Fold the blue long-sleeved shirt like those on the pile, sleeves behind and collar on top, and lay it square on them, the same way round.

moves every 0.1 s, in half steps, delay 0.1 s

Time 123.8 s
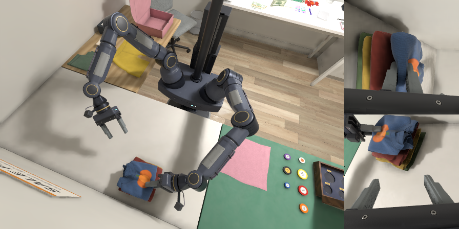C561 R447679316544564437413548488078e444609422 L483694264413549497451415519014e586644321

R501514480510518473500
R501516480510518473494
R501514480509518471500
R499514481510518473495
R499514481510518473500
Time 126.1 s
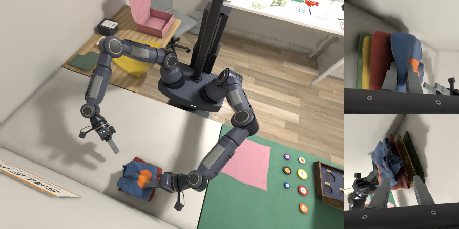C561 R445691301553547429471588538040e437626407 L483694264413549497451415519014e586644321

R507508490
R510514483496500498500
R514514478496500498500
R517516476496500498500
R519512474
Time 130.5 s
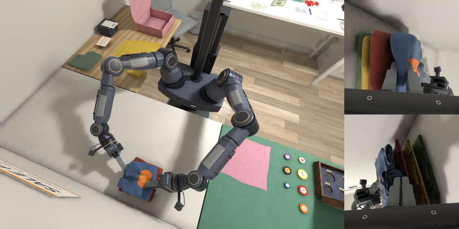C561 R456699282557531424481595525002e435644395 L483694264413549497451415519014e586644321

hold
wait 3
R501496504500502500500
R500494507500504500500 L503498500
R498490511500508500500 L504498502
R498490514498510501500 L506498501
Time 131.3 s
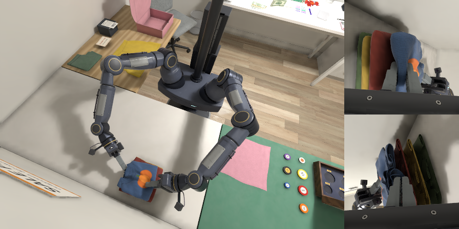C561 R455699283555531422482595526002e435642397 L483694264413549497451415519014e587644321

R500490514498510501500 L507498500
R503494515500512500500 L507498500
R508494514500512500500 L507498500
R506496515500514500500 L507498500
R507494517500514500500
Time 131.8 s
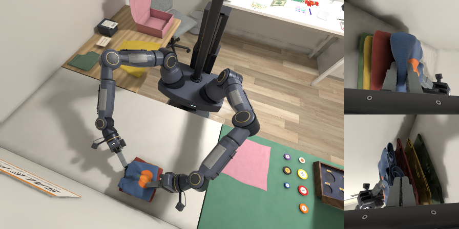C561 R456697286546531417485595527002e432639403 L485694264413549497451415519014e587644321

R507496517500512500500 L507498500
R509496516500512500500 L507498500
R509496516500510500500 L507498500
R510496517500510500500 L506498501
R510498515500510500500 L507500500
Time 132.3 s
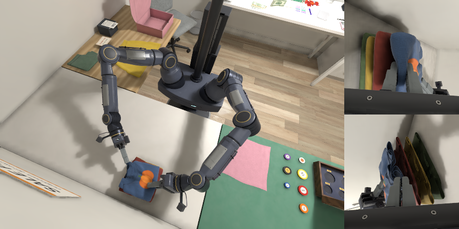C561 R458696290537531413488595528002e428640410 L486693263413549497451415519014e588644321

R510500515500510500500 L507500500
R512498514500508500500 L507500500
R509498513500508500500
R507498510 L504498499
hold
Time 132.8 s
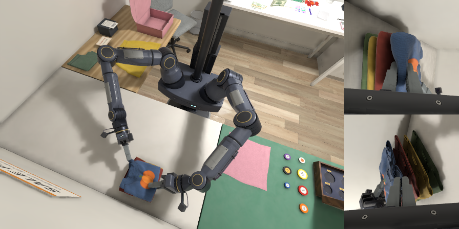C561 R460697293531531410490595529002e423648416 L487694263413549497451415519014e589644321

R504498502
hold
hold
L502498503499500498510
L500494503499500498516
L500492503
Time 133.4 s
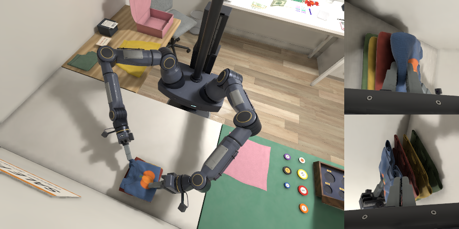C561 R460697293531531410490595529002e423648416 L487693263413550497451415520014e589643321

L498490504500500500518
L498490504
L500494503
hold
L503496500
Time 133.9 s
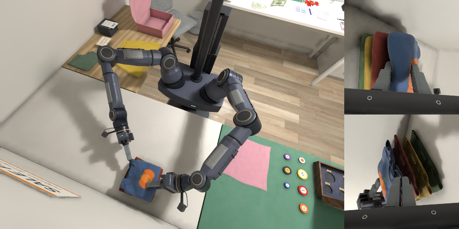C561 R460697293531531410490595529002e423648416 L486692263413550497451415519032e588642322

L512498496
L526500491
L541502486
L551506481500500500503
L555504478
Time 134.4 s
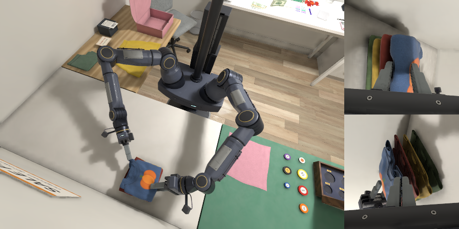C561 R460697293531531410490595529002e423648416 L493693260413550497451415519032e592643321

L552498480500500500506
L538490488499500496500
L527484496497500492510
L521474505494502487500
L525468507493502483506
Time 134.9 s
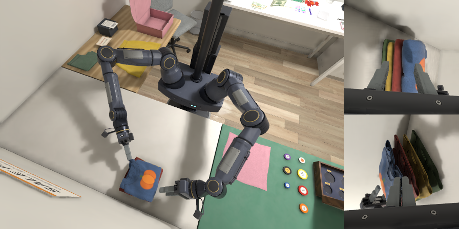C561 R460697293531531410490595529002e423648416 L502690257416554496447418521044e596640322

L520466511493502483500
L518466512493502480507
L512466516493502480500
L506464518492502481507
L501464522492500481500
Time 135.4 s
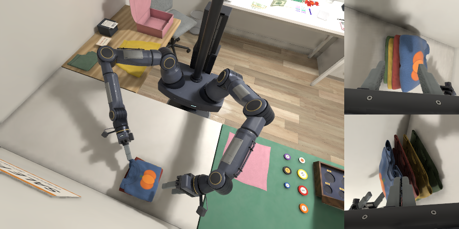C561 R460697293531531410490595529002e423648416 L506682261426567494434430527064e594628328

L499462523491500480506
L499460526491502480500
L497464527491502480507
L496466525493500480500
L491466526493500480506
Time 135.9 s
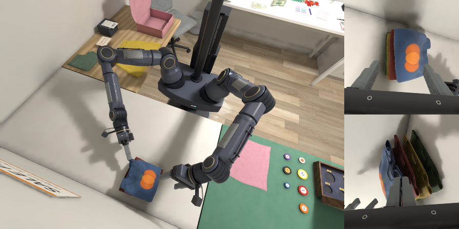C561 R460697293531531410490595529002e423648416 L505672267440579488423446532083e589617335

L491468526491502480500
L490470527491502480507
L489476525491500480500
L486478525492500481506
L484480526492500481500
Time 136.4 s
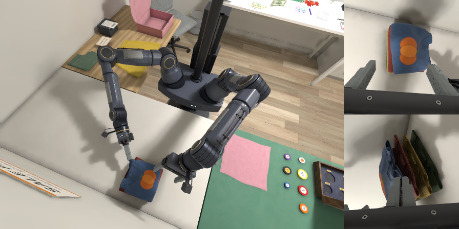C561 R460697293531531410490595529002e423648416 L502666273453587483415461536096e581610342

L482480527491500480505
L478482528491500480500
L475484530491500480506
L474488528491500480500
L472486530491500480503
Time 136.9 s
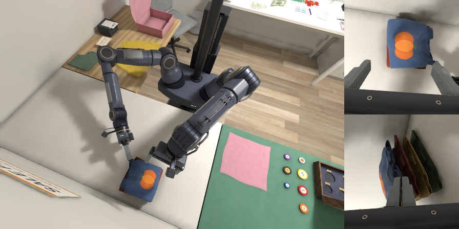C561 R460697293531531410490595529002e423648416 L495662279469592476410480539107e571608348

L476490525494500485500
L484494519496500488500
L493496510
hold
L503498500
